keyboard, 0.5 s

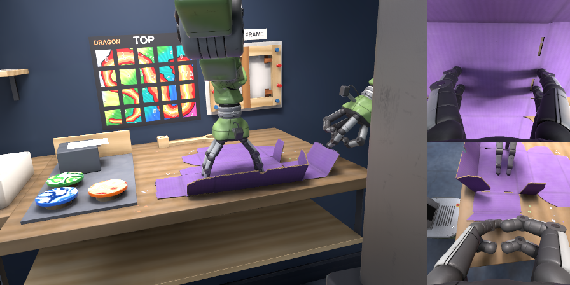R 303 254 853, -69 72 -7, -20 -9 98, 0, tips 0 1 146, 18 11 108, -18 11 108, -18 -11 108. L 32 305 825, 0 100 1, -98 0 -18, 126, tips 18 75 146, 18 -74 147, -18 -74 146, -18 74 146. Base. Camera 320, -2 26 97, 100 6 0

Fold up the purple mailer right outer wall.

R> a14 r40 s4 i19 q21 l2 L> x9
